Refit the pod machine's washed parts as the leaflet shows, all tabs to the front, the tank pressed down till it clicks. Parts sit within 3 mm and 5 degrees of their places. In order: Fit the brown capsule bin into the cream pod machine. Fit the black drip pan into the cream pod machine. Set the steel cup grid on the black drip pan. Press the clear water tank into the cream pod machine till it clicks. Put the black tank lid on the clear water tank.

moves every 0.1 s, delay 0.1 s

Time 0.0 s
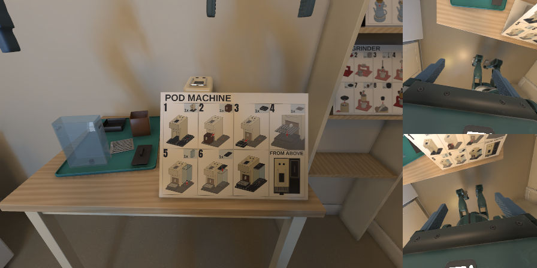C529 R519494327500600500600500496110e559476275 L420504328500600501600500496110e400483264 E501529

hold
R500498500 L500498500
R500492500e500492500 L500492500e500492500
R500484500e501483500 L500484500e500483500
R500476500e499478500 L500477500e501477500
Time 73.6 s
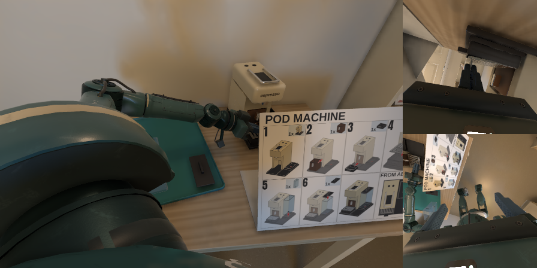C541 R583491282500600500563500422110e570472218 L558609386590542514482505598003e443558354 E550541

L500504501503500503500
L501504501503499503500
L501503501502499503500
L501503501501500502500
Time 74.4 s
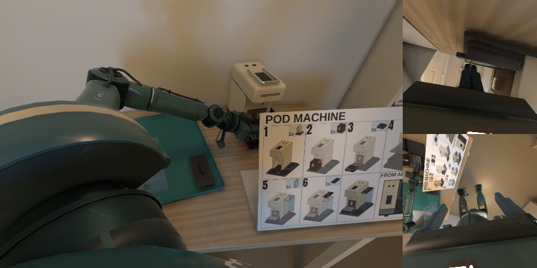C541 R583491282500600500563500422110e570472218 L559611385587546516481500598003e447552356 E550541

hold
L500500501500500500510
hold
hold
hold
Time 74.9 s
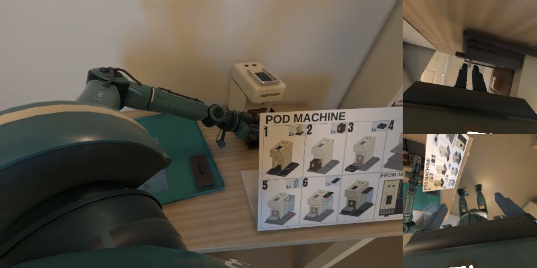C541 R583491282500600500563500422110e570472218 L559611386587546517481500598013e447552356 E550541

hold
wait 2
L490495497
L479489495
L469483494
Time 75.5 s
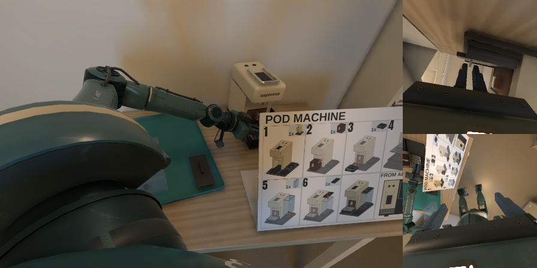C542 R583491282500600500563500422110e570472218 L556610385587547517481500598013e445552356 E550541

L463480493500501501500
L453480493500503504500
L446481493499505507500
L441486493498505510500
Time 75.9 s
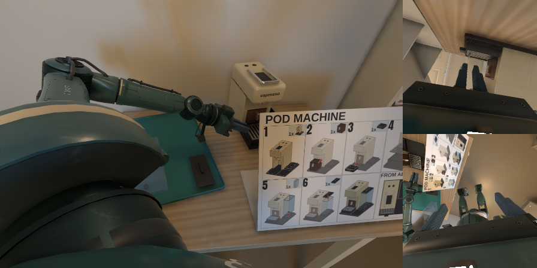C541 R583491282500600500563500422110e570472218 L536602382585551514485499599013e426543348 E550541

L438492494498505512513
L437496496499504514500
L436498496499503515500
L436497495499502516500
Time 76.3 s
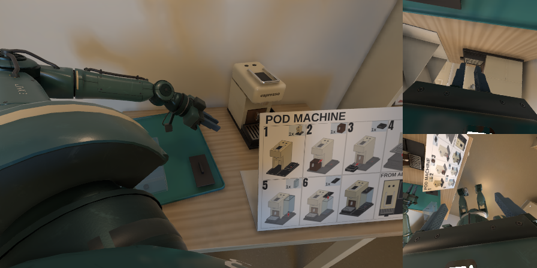C541 R583491282500600500563500422110e570472218 L510599380574566509490498599026e411536335 E550541

L435495495499502517500e479480471
L435494495498502517500e483478472
L435493495498502518500e485480472
L434493494499502518500
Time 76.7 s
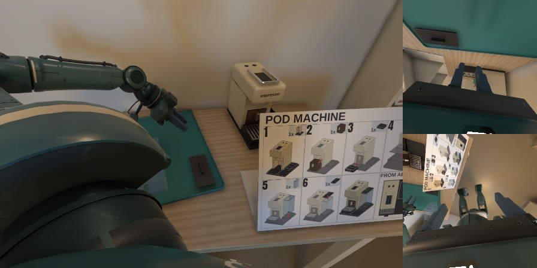C541 R583490282500600500563500422110e570472218 L482597378557582506493498600026e403527323 E550541

L435493495499502519500
L434493495499501519500
L434492495499501519500
L433491494499501519500
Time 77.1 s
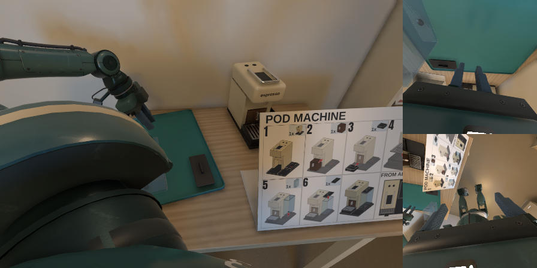C542 R583490282500600500563500422110e570472218 L455594376533594505495497600026e399519312 E550541

L434491494498501519500
L435490494498501519500e500484485
L436489494498501519500e501485486
L438489494498501518500
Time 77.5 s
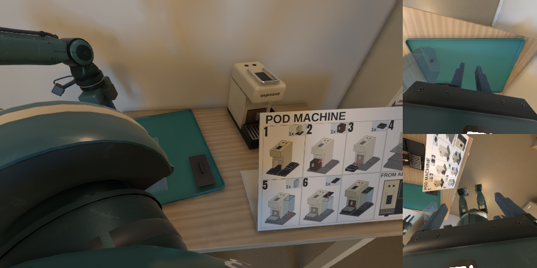C541 R583491282500600500563500422110e570472218 L428590373507600502497498600026e399512305 E550541

L442490495498501517500
L450491495499501515500
L459492496499501512500
L469494497499501509500
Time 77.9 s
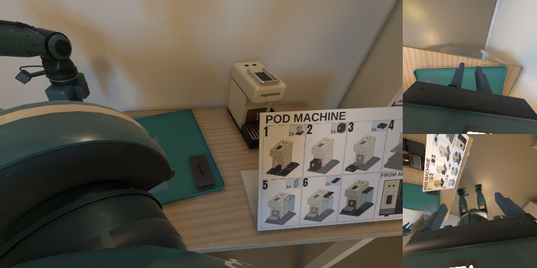C542 R583490282500600500563500422110e570472218 L408587372488599501499499600026e400507302 E550541

L478496498499500507500
L489498499
L496499500
hold
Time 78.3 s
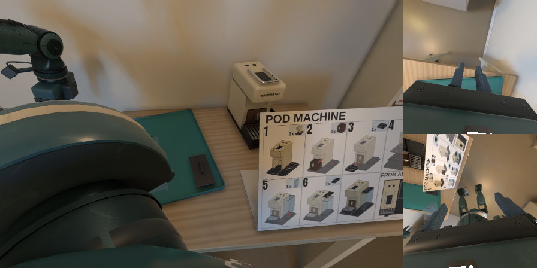C541 R583491282500600500563500422110e570472218 L400585371480598500499500600026e401505301 E550541

hold
R500499500
R500495500e500495500 L501495500e499496500
R500488500e500487499 L500488500e499488500
R500480500e500480500 L500479500e499481499
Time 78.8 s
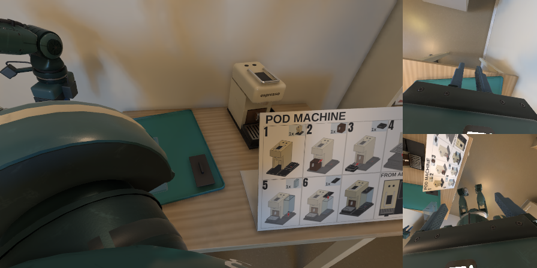C542 R583490282500600500563500422110e570471218 L400585371480598500499500600026e401504301 E550541

R500474500e498478503 L500474500e500477499
R500473500e495477503 L500473500e500476499
R500476500e494477502 L500476500e500477499
R500479500e499479500 L500480500e500479500
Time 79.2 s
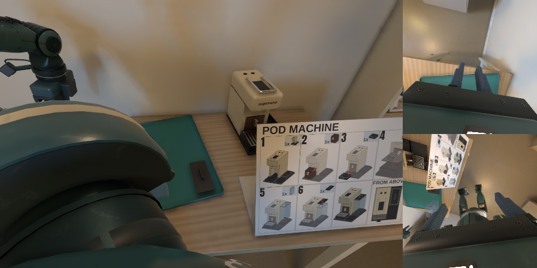C541 R583489282500600500563500422110e569472219 L400584371480598500499500600026e401505301 E550541

R500480500e503480499 L500481500e500479500
R501484500e507480496 L500484500e499480501
R500491500e505485496 L500490500e499486502
hold
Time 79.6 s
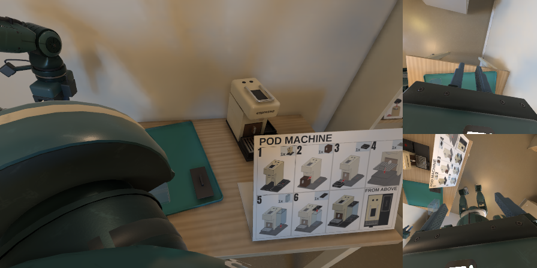C541 R584490282500600500563500422110e570472218 L400585371480598500499500600026e401505301 E550541

hold
hold
hold
hold
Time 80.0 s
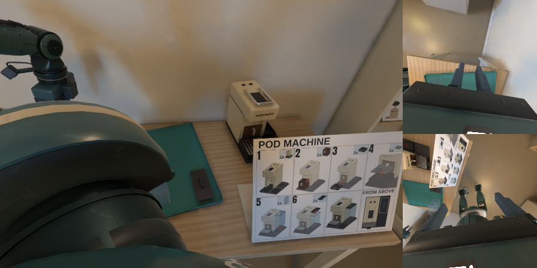C542 R583491282500600500563500422110e570472218 L400585371480598500499500600026e401506301 E550541

B501498501
L500500500 B505495502
B510491505
B515486507
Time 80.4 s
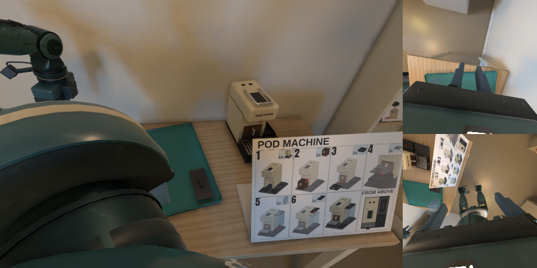C541 R583491282500600500563500422110e570472218 L400586371480598500499500600026e401506302 E550541

B519481510
B524477512
B528474514
B531470515
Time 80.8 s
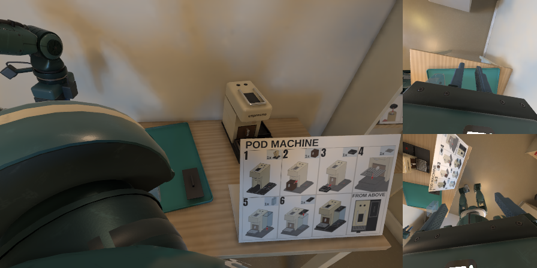C541 R583491282500600500563500422110e570472218 L400585371480598500499500600026e401506301 E550541

B533468517
B536465518
B538464519
B539463520
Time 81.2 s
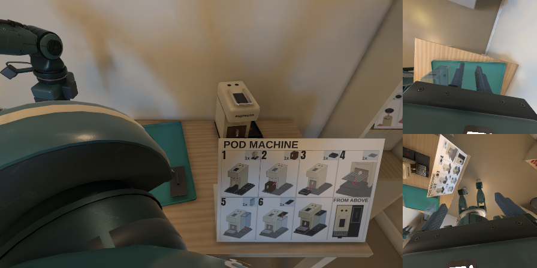C541 R583491282500600500563500422110e567472218 L400585371480598500499500600026e399506302 E550541

B541462521
B541461520
B540462519
B539463519
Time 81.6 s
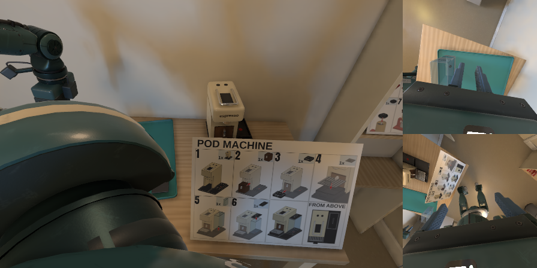C541 R583491282500600500563500422110e570472218 L400585371480598500499500600026e400506301 E550541

B537465519
B535467518
B532469517
B529472515
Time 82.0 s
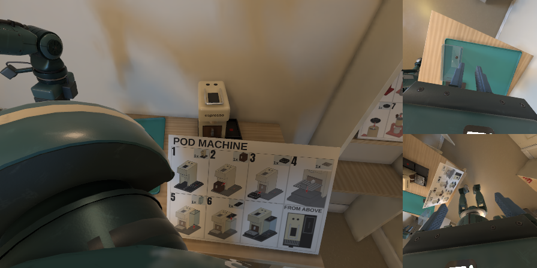C541 R583491282500600500563500422110e567472218 L400585371480598500499500600026e399506302 E550541

B525476512
B522480510
B517484509
B512488507
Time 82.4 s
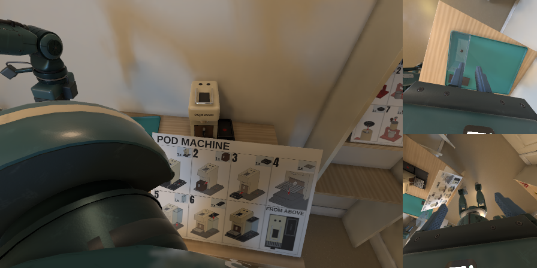C541 R583491282500600500563500422110e568472218 L400585371480598500499500600026e399506302 E550541

B507493504
hold
hold
hold
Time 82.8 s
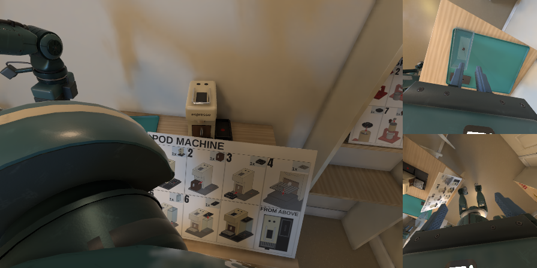C541 R583491282500600500563500422110e570472218 L400585371480598500499500600026e401506301 E550541

hold
hold
hold
hold
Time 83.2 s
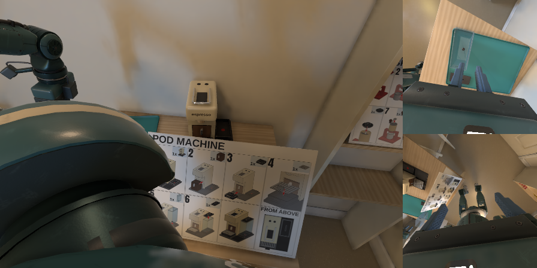C541 R583491282500600500563500422110e570472218 L400585371480598500499500600026e401506301 E550541

L500508500
L500517499
L499525499
L499527499500500501500
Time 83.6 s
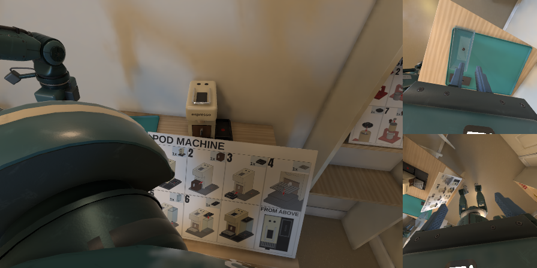C541 R583491282500600500563500422110e570472218 L400590371480598500499500600026e400507302 E550541

L499527499500499501500
L499527498
L499524499
L499521499
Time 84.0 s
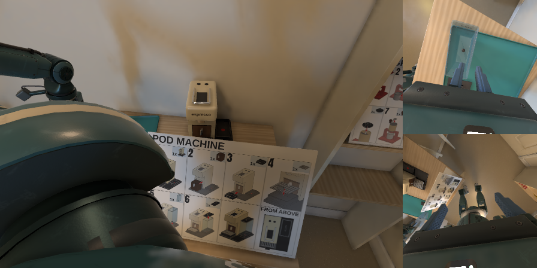C541 R583491282500600500563500422110e570472218 L400602370479598499498500600026e400510306 E550541

L498518500
L498515500
L498511500
L499508500
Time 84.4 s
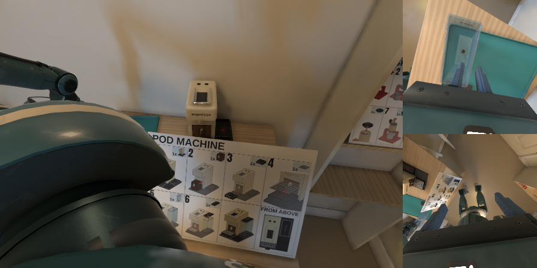C542 R583491282500600500563500422110e570472218 L399609370479598500498500600026e400513309 E550541

L499504500
hold
hold
L500500500500500501474
hold
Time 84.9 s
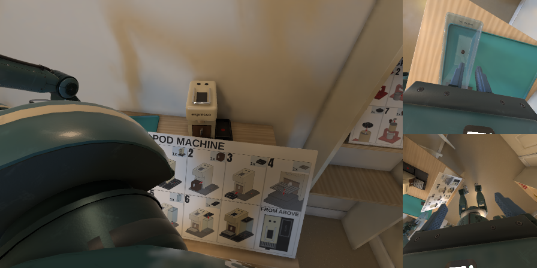C541 R583491282500600500563500422110e570472218 L399610370479598500498500600026e400513310 E550541

hold
hold
hold
hold
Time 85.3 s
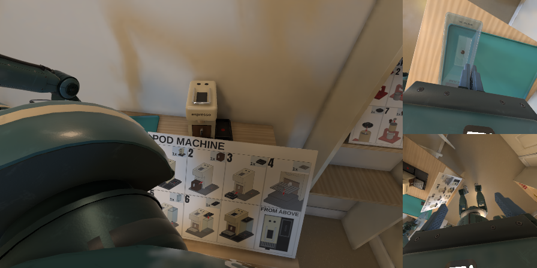C541 R583491282500600500563500422110e570472218 L399610370478598500498500600003e401513310 E550541

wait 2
L500496500
L501490500
L502483500
L503479501
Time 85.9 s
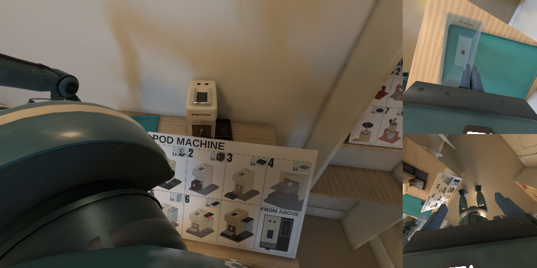C542 R583491282500600500563500422110e570472218 L399609370479598500498500600003e401512309 E550541

L507476502
L510476503
L511481502
L510486502
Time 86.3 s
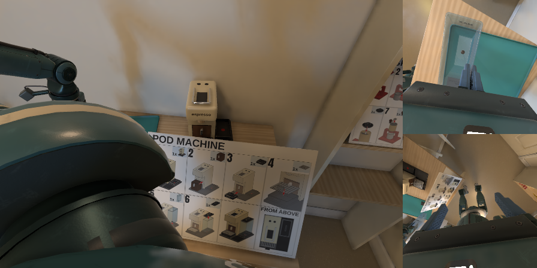C542 R583491282500600500563500422110e570472218 L402598371479598500498500600003e401508307 E550541

hold
L502497501
L500499500
hold
hold
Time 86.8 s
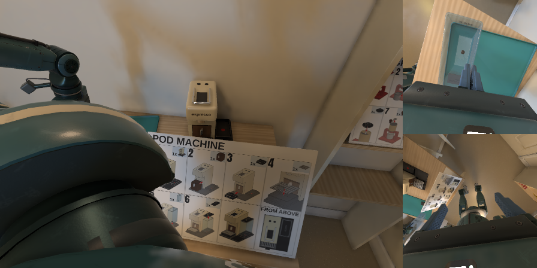C542 R583491282500600500563500422110e570472218 L404596372479598500498500600003e401508307 E550541

L512499502500501498500
L526497503500503496500e498506502
L540496505500504494500e499507506
L548495506500504493500
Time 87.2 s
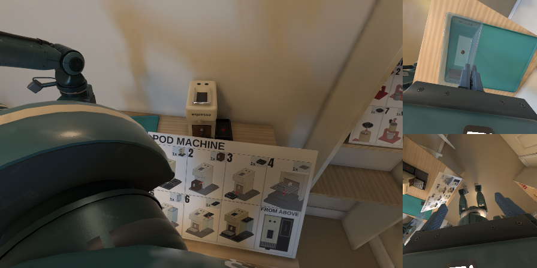C542 R583491282500600500563500422110e570472218 L411595372482598500501500600003e401509307 E550541

L555495506499505492500
L559495506499506492500
L561495505499506492500
L561494504499506491500
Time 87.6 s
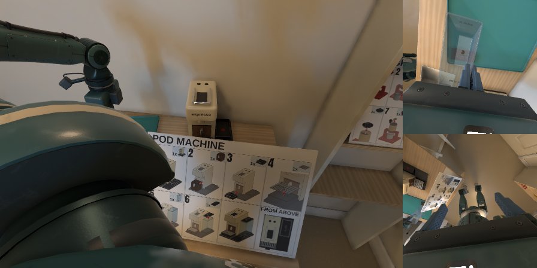C542 R583491282500600500563500422110e570472218 L435593375493600500508500600003e402511313 E550541

L561494503499506491500
L562494502499507491500
L562494499498507491500e509521526
L562494498498506491500e512523528
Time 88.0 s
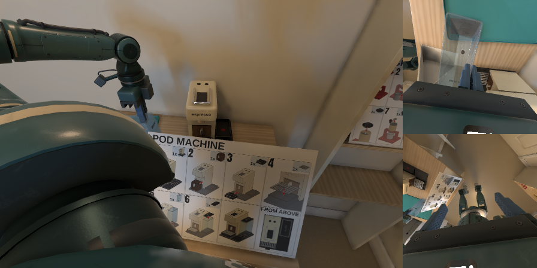C542 R583491282500600500563500422110e570472218 L464590375508600498519500598003e407519326 E550541

L561495496499504494500e515526530
L560496495500503496500
L560496493
L559497491
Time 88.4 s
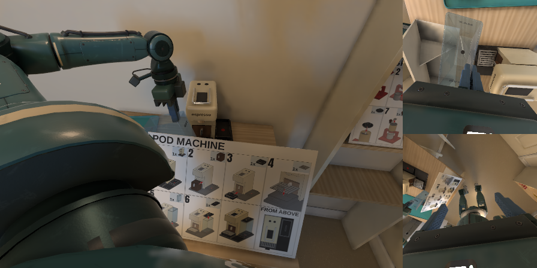C542 R583491282500600500563500422110e570472218 L486588374513599497523500597003e412528335 E550541

L559498491
L559499492499501500500
L560501492499502501500
L559503494500504501500
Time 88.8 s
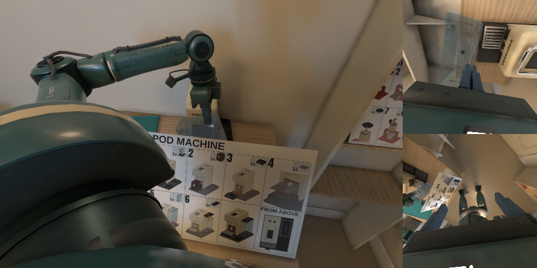C542 R583491282500600500563500422110e570472218 L514588369512599496525501597003e436548353 E550541

L557504497501512501500
L555504500501521502500
L549505505501528503500e556510508
L540505510502532503500e547502504
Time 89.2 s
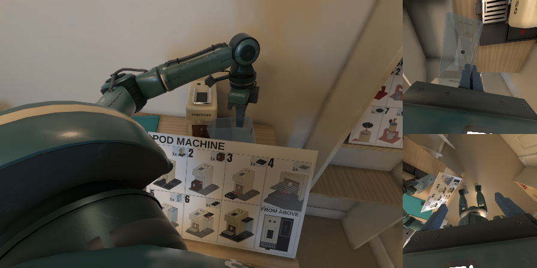C542 R583491282500600500563500422110e570472218 L534589369508600495545500589003e456556357 E550541

L531505516503533502500e540498502
L524505521503533503500e534496500
L516505525506532504500
L510504526508532505500
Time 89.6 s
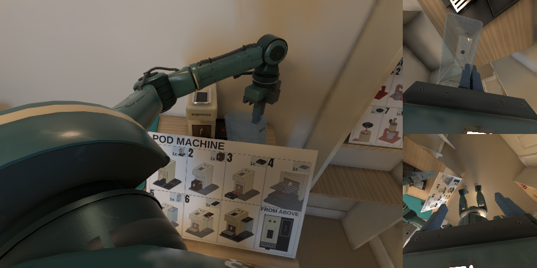C542 R583491282500600500563500422110e570472218 L548591377500600499584500555003e477555358 E550541

L505503526510531504500
L502503529511530503500
L498505537511527502500
L492506546509524502500
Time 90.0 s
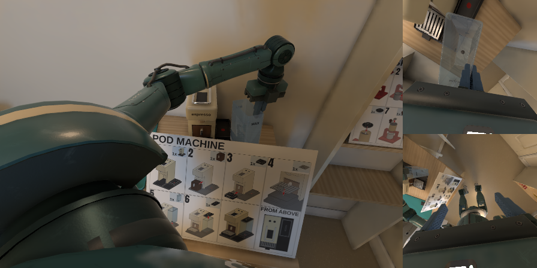C541 R583491282500600500563500422110e570472218 L549592387498599513598499519003e480554358 E550541

L484507550506517501500
L477508550504511500500
L475508544503506500500
L478507536e496495501
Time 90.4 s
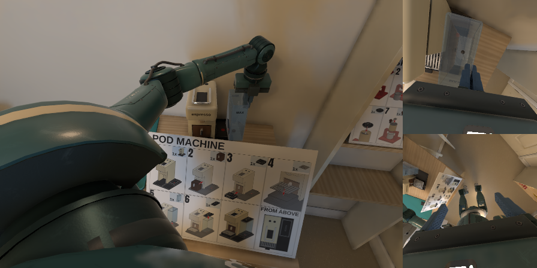C542 R583491282500600500563500422110e570472218 L543596408501598521600500496003e478553359 E550541

L484506527
L489503519
L495502510
L498500504
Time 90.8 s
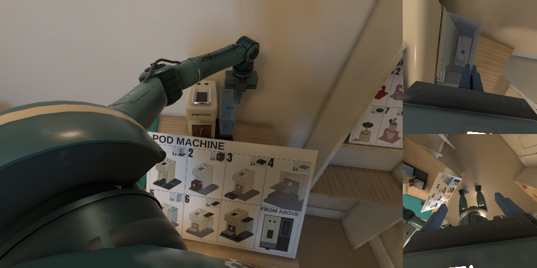C542 R583491282500600500563500422110e570472218 L537598419501598522600500495003e478551359 E550541

hold
hold
hold
L503505501504500507500
L506509502508501513500
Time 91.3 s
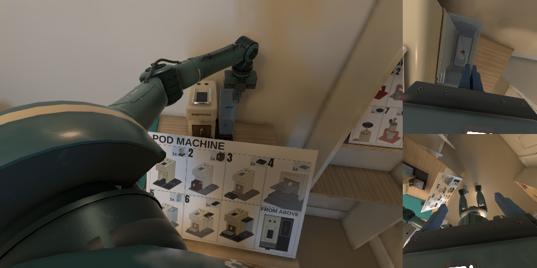C542 R583491282500600500563500422110e570472218 L537598419500597523600501495003e478551359 E550541

L507510501506501510500
L503508500
L502505497
L504502494
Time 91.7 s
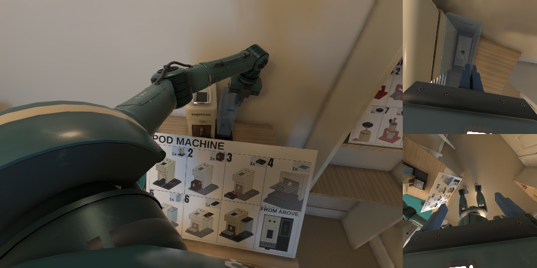C542 R583491282500600500563500422110e570472218 L539602419490595529599512495003e485552357 E550541

hold
L500500499499500498500
L496501502497500494500
L492503504496500492500
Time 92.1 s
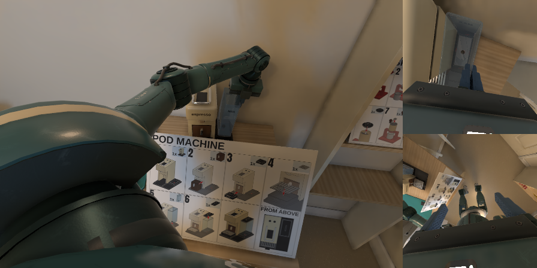C542 R583491282500600500563500422110e570472218 L539603419492596528599510495003e483553358 E550541

L491505504496500492500
L492505504496500493500
L495503503
hold
